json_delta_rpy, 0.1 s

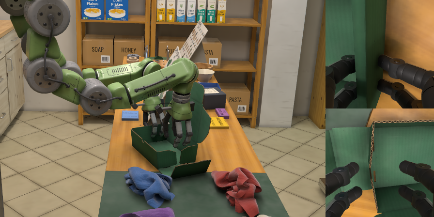R 513 -199 950, 0 15 -99, 3 99 15, 50, tips 18 -33 147, 18 33 147, -18 33 146, -18 -33 146. L 552 31 874, 0 -26 -97, 1 97 -26, 4, tips 18 3 141, 18 -16 144, -18 -17 144, -18 3 142. Base. Camera -272 -1541 1592, 45 83 -33, 88 -47 3

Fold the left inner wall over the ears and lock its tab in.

{"right": {"position": {"x": 2.2, "y": -0.9, "z": -6.2}, "grip": 0.38, "thumb": {"thumb_x": 0.0, "thumb_y": 3.0, "thumb_z": 0.0}, "index": {"index_x": 0.0, "index_y": -2.8, "index_z": -0.1}, "middle": {"middle_x": 0.0, "middle_y": -1.9, "middle_z": -0.4}, "ring": {"ring_x": 0.0, "ring_y": 2.4, "ring_z": -0.1}}, "left": {"grip": 0.00}}
